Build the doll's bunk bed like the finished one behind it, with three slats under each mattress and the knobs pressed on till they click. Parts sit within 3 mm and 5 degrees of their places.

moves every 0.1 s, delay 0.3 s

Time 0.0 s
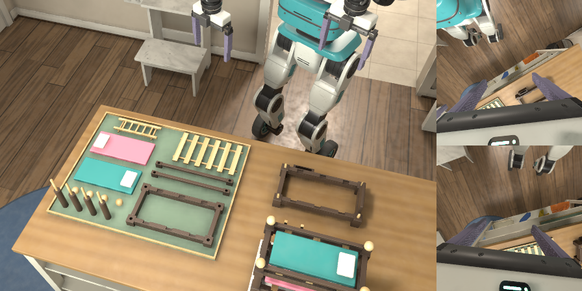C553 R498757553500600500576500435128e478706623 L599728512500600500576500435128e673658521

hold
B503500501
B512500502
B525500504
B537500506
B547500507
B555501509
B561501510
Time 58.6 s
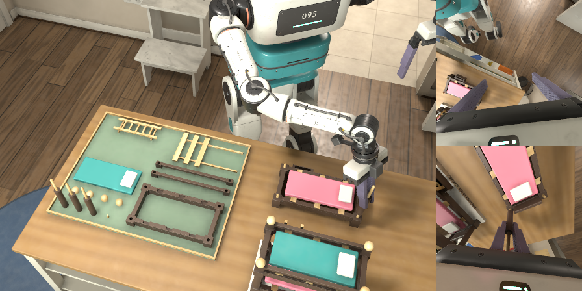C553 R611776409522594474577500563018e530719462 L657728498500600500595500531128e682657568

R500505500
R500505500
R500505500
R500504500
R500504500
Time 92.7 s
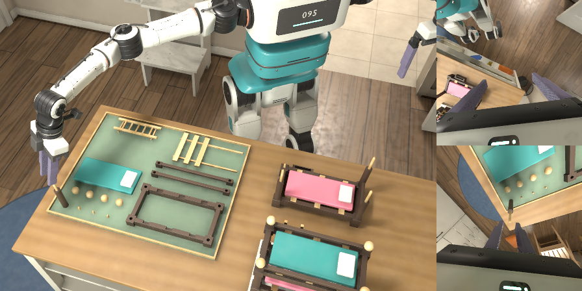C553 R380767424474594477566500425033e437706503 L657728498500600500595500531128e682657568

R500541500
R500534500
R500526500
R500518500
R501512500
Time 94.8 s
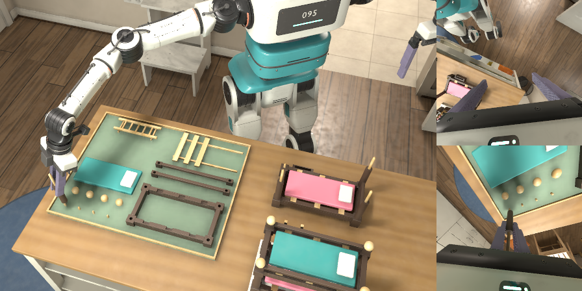C553 R383783424475594477567500426018e436707505 L657728498500600500595500531128e682657568

R557495508500487499500
R557496509500487499500
R558496509501487499500
R558496509501487499500
R557497509501487499500
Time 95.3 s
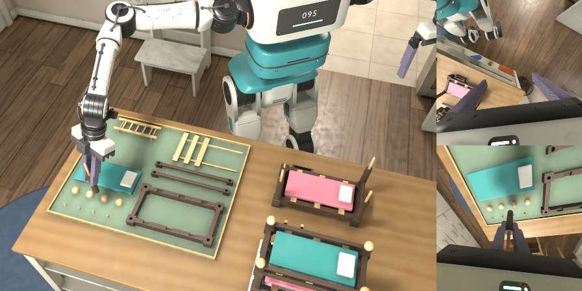C553 R410777429479594472582501443018e431698521 L657728498500600500595500531128e682657568

R557498509500486499500e499501506
R557497509500486499500
R557497509500487499500
R557498509501487499500
R557497509501487500500
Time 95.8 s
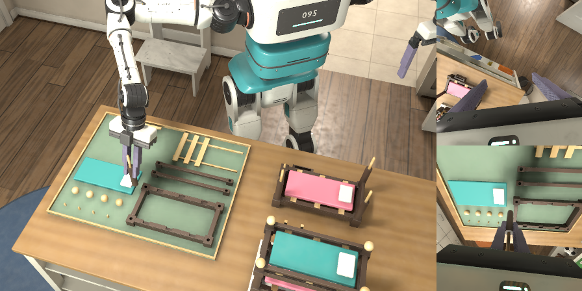C553 R441775434487594468593501464018e431696527 L657728498500600500595500531128e682657568

R556497509500487500500
R556498510500487499500
R557498510501487499500
R557499510501487500500
R556499509500487500500
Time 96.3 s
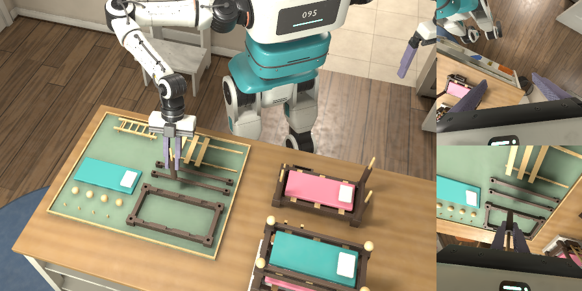C553 R472773439495594466599501488018e431698522 L657728498500600500595500531128e682657568

R556498509500487499500
R556499510500487499500
R557499509500487500500
R557500510500487500500e526520456
R557500510500487499500e532517457
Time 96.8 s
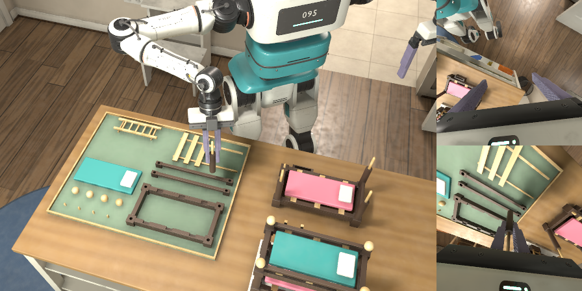C553 R502772445504594466599501512018e435705506 L657728498500600500595500531128e682657568

R556500510500487499500e536516459
R556501510500487500500
R555502510500487500500
R549503509500489499500
R541504508500491499500
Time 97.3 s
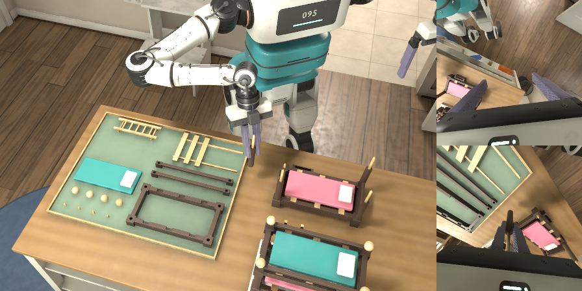C553 R533772451512594468593500536018e451716483 L657728498500600500595500531128e682657568

R528504505500494499500
R517504503500496499500
R508504502
R503503501500499500500
hold
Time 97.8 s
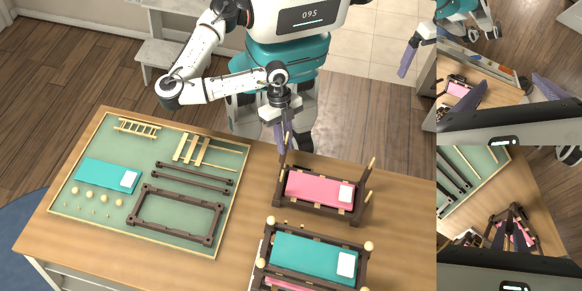C553 R557774455518594471585500553018e471723469 L657728498500600500595500531128e682657568

hold
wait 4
R500503499
R501505499
R501505499
R500504500
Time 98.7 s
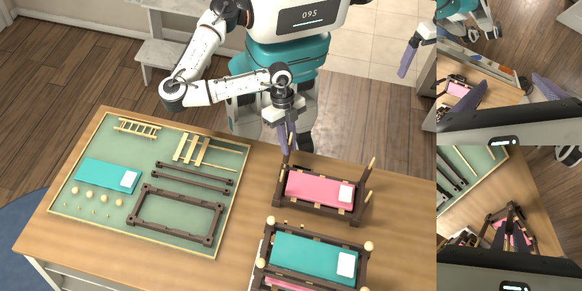C553 R559775455519594471584500554018e473724468 L657728498500600500595500531128e682657568

R500504500
R500505500
R500505500
R500504500
R500504500
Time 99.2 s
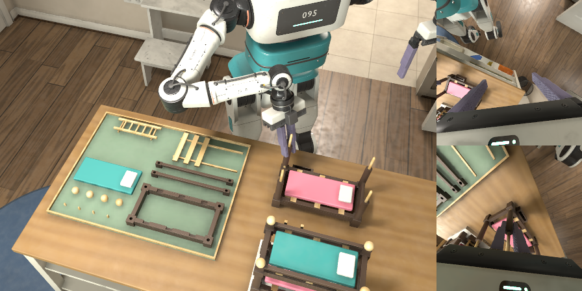C553 R559777455519594471584500554018e473725469 L657728498500600500595500531128e682657568

R500505500
R500505500
R500505500
R500505500
R500504500
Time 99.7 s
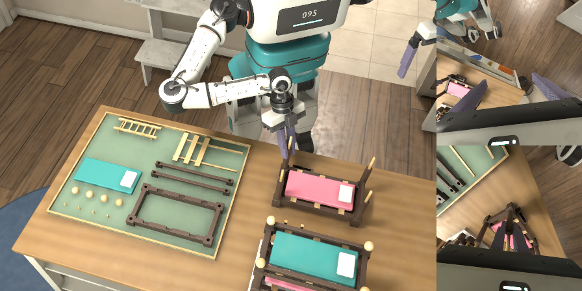C553 R559780455519594471584500554018e473726469 L657728498500600500595500531128e682657568

R500503500
hold
hold
R500501500500500500511
hold
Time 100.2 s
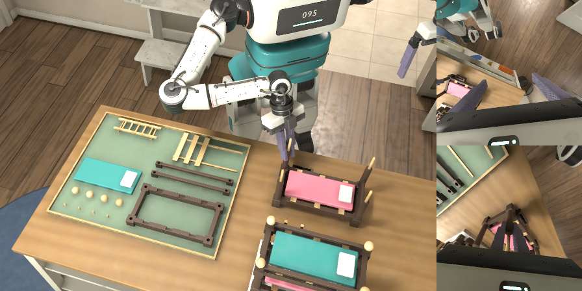C553 R559782455519594471584500554018e472728469 L657728498500600500595500531128e682657568

hold
hold
hold
hold
hold
hold
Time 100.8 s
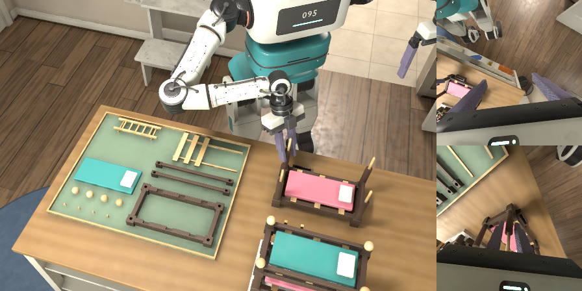C553 R559783455519594471584500554029e472728469 L657728498500600500595500531128e682657568

hold
R500486500e500491497
R500472500e502484494
R500459500
R499453500
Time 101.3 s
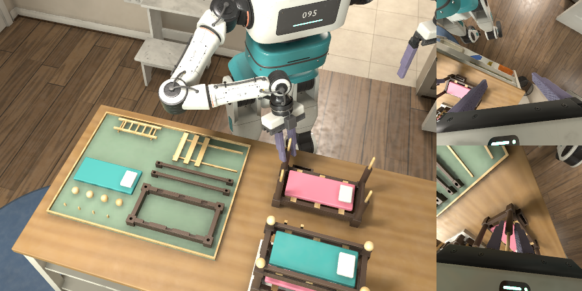C553 R559782455519594471584500554029e472728469 L657728498500600500595500531128e682657568

R495450499501499500500
R488455497501497501500
R473470492503493502500
R459487488504490503500
R452500486505489504500
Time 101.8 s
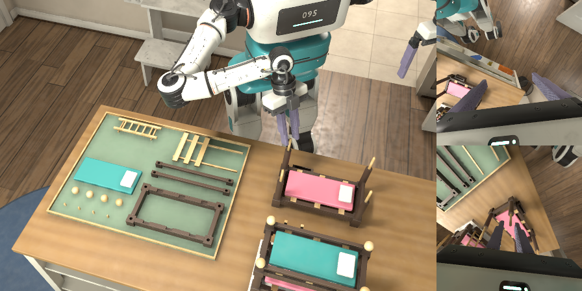C553 R558758455519594472583500555029e473717466 L657729498500600500595500531128e682657568

R451507485505488504500
R451512485504488505500
R451515486503488505500
R452517487503488505500
R453518486503489505500
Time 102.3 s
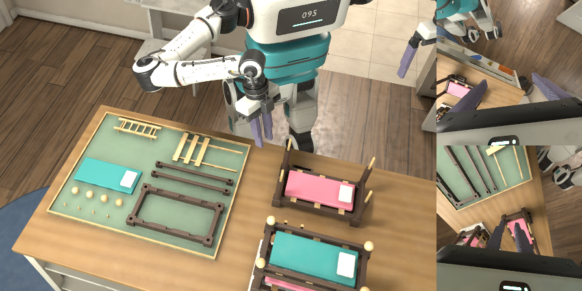C553 R535755448518597483571499570029e456712477 L657728498500600500595500531128e682657568

R453520486503489505500
R454522487503489505500
R455524487503489505500
R455525487502489505500
R456527487502489505500
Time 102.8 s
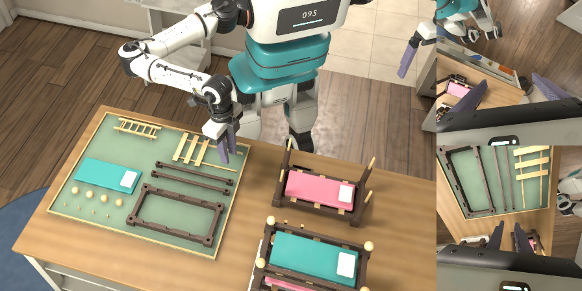C553 R509765440512599493554500584029e444711491 L657728498500600500595500531128e682657568

R458529487501490505500
R460532488501491505500
R464534489501491505500
R473533491500493504500
R482529494500496503500
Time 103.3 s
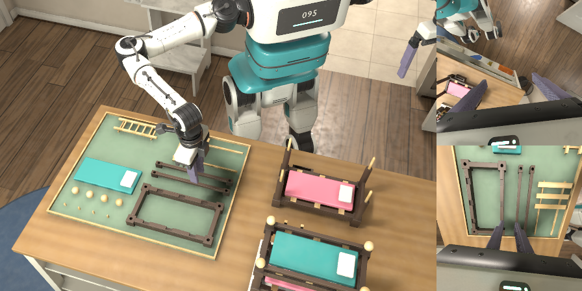C553 R485779433505600499537499593029e440711496 L657728498500600500595500531128e682657568

R491519497e501500498
R497511499
R499504499499500500500
hold
hold
